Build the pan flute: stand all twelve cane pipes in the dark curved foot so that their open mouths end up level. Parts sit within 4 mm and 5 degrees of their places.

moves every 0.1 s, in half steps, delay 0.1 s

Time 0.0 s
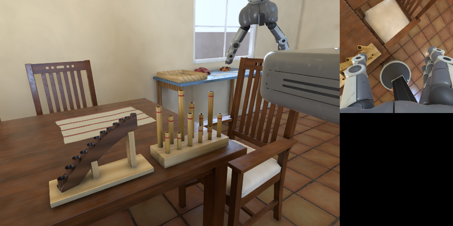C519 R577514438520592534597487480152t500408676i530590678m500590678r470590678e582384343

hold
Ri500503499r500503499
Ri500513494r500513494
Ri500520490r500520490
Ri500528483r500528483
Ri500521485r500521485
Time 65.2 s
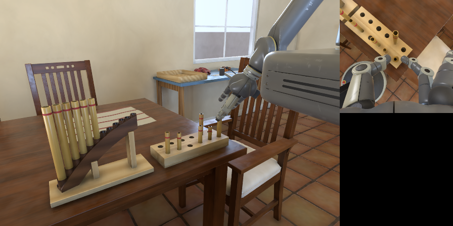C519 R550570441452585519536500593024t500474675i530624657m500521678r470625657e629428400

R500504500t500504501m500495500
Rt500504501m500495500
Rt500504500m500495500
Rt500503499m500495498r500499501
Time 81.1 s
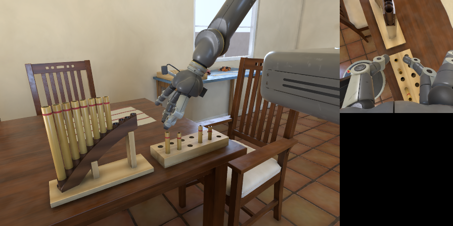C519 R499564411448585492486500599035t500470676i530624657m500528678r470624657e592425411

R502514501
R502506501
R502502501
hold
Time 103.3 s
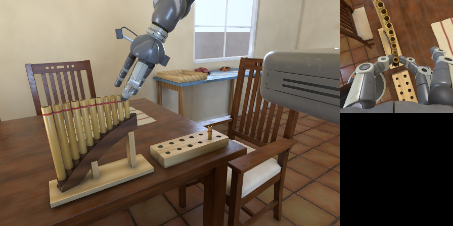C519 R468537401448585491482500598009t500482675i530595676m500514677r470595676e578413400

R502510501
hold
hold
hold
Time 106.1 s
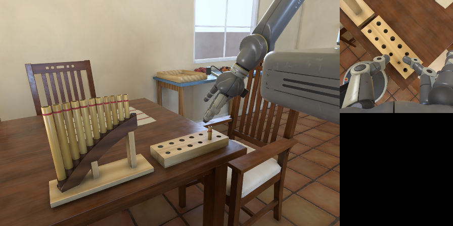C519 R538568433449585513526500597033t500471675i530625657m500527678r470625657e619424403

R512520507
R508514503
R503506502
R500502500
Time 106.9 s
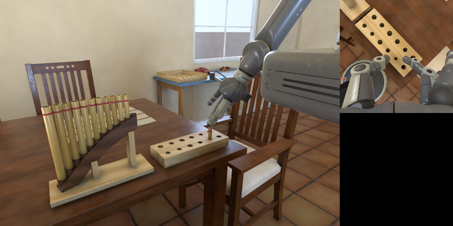C519 R540573435450586513526500596032t500471675i530625657m500527678r470625657e621429406

R497536500m500496500e472518523
R499536502t500504500m500496500e472518523
R500528500t500504500m500496500e481516518
R501520498m500496500e489512511
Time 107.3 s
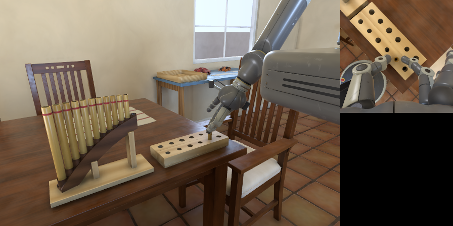C519 R540580434450586513526501597024t500475675i530625657m500522678r470625657e617432410

R501512498t500504500m500496500e492506507
R500504500m500496500e496502502
Rt500503500m500496500e497500500
Rt500503500m500496500
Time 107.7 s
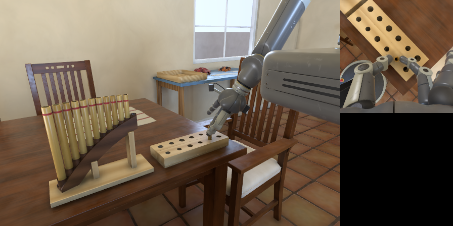C519 R540583434450586513526500596014t500479675i530625657m500517678r470625657e615434411

Rt500503500m500496500
Rt500500501m500500501
R500496500t500503499i500498502m500493497r500498502
R500478500t500509497i500494505m500484493r500493506
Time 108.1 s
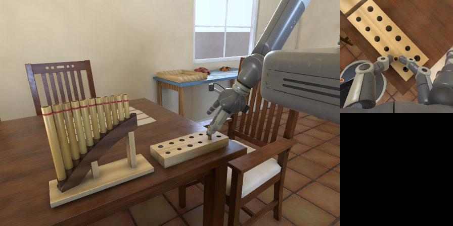C519 R540582434450586513526500596012t500480676i530624657m500515678r470625657e615434411

R500458500t500513494i500493506m500479489r500493506
R497446498500498500500i500492506m500481491r500492506
R489442494500496500500t500514494i500492506m500480491r500492506
R464440484500492500500t500513495i500492506r500492506
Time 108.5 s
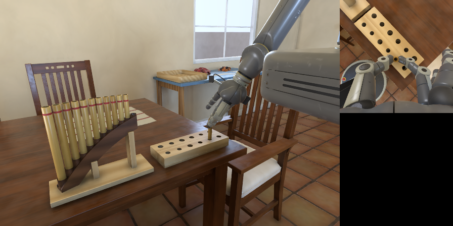C519 R539573434450586513526500597008t500482675i530617663m500513677r470616664e619429407

R439442470500488500500i500492505r500492505
R424446464500484500500i500492505r500492505
R418448462499484502500i500492505r500492505
R417450460499484502500i500492505r500492505
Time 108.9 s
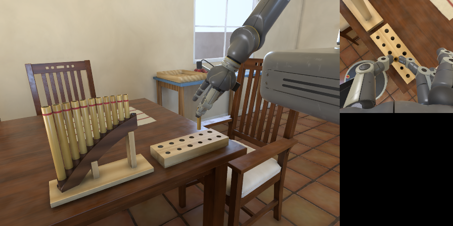C519 R523559426449586508515500599008t500482675i530606671m500513677r470606671e612419401

R417450460499484502500i500492504r500492504
R415450459499484502500i500493503
R417450460500482500500i500494503
R417450460500484500500r500496501
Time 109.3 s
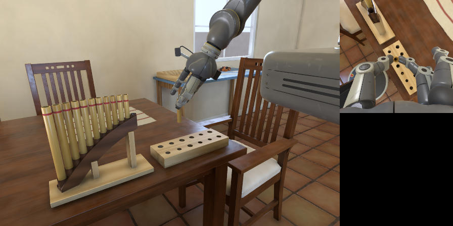C519 R507549418449586502504500600008t500482675i530597675m500513677r470598675e606415400

R417450460499484502500
R417452460499484502500e469500504
R420456463499486502500e465500503
R427462466500488503500e465498503
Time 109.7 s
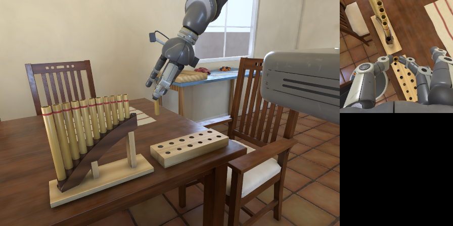C519 R486537408449586494490501600008t500482675i530595676m500513677r470594676e595412399

R438470469502490501500e468500503
R454480477500492500500e472502503
R468490483e479502504
R479498488499498502500e482502504
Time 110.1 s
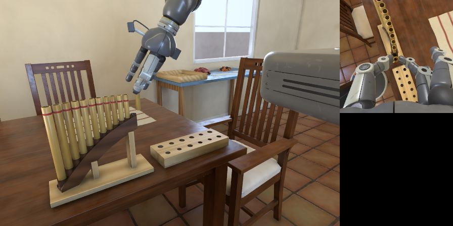C519 R475532402449586492485500599008t500482675i530595676m500513677r470594676e588412399

R488504493e486502502
R494504498e493502502
Re499502502
hold
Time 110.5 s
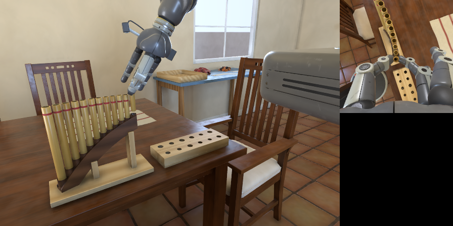C519 R473533402449586491484501599008t500482675i530595676m500513677r470594676e586412400

hold
R499504502
R498508503
R496510502
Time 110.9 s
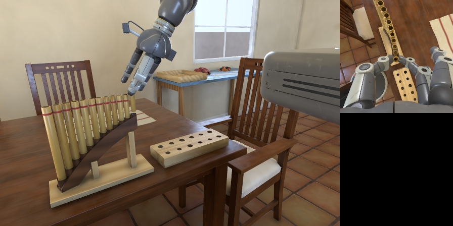C519 R473533402449585491484501599008t500482675i530595676m500513677r470594676e585413400

R497510500
R500514500
R503520500
R501522498
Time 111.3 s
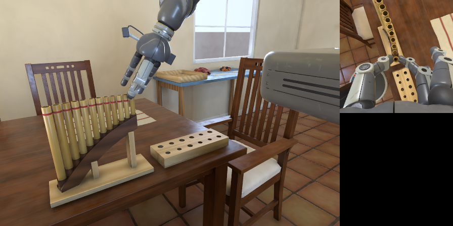C519 R473536402449585491484501599008t500482675i530595676m500513677r470594676e584413401

R500520500
R500514500
R500508500
R500504500
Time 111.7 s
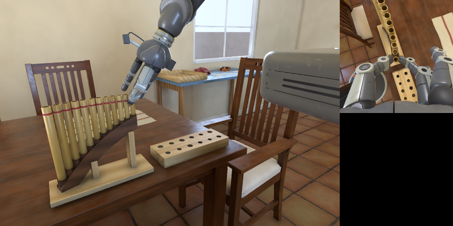C519 R473540402449585491484501599008t500482675i530595676m500513677r470594676e582415402

hold
hold
R500500500500502500500t500510496m500485494
R500500500500504500500t500503499m500495498
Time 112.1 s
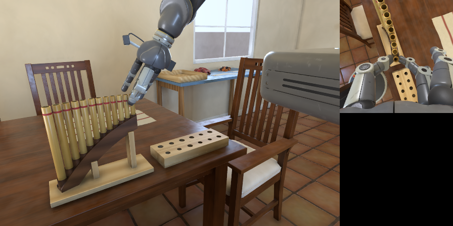C519 R473540402449585491484501599008t500482675i530595676m500513677r470594676e581415402

R501498498500504500500t500499500m500501500
R501494498500504500500t500498500m500502500
R502480501t500497500m500503500
R502462501t500496500m500503500
